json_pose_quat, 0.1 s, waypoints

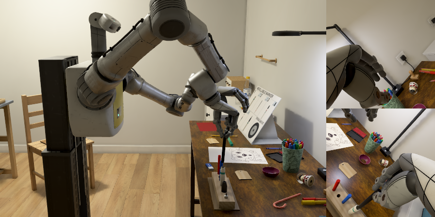R 548 -133 243, 0 0 -100, 94 35 0, 0, tips 17 42 134, 26 59 136, 7 56 134, -11 46 61. L 637 55 284, 53 -15 -83, -75 38 -55, 32, tips 15 -27 134, 25 -74 136, 6 -74 135, -11 -75 131. Base. Camera 367 -1306 622, -4 97 -23, 100 4 -1
{"right": {"position": [0.548, -0.133, 0.243], "rotation": [0.000, -0.572, -0.820, -0.002], "gripper": 0.000, "thumb": [0.017, 0.042, 0.134], "index": [0.026, 0.059, 0.136], "middle": [0.007, 0.056, 0.134], "ring": [-0.011, 0.046, 0.061]}, "left": {"position": [0.637, 0.055, 0.284], "rotation": [0.193, -0.515, 0.807, -0.215], "gripper": 0.032, "thumb": [0.015, -0.027, 0.134], "index": [0.025, -0.074, 0.136], "middle": [0.006, -0.074, 0.135], "ring": [-0.011, -0.075, 0.131]}, "base": [0.000, 0.000, 0.000]}

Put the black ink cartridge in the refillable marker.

{"right": {"position": [0.547, -0.138, 0.235], "rotation": [0.005, -0.573, -0.819, 0.001], "thumb": [0.016, 0.053, 0.130], "index": [0.023, 0.049, 0.132], "middle": [0.007, 0.054, 0.133], "ring": [-0.011, 0.046, 0.060]}, "left": {"position": [0.599, 0.013, 0.243], "rotation": [0.358, -0.408, 0.832, -0.119], "index": [0.025, -0.075, 0.136], "middle": [0.006, -0.074, 0.134]}, "base": [0.000, -0.001, 0.000]}
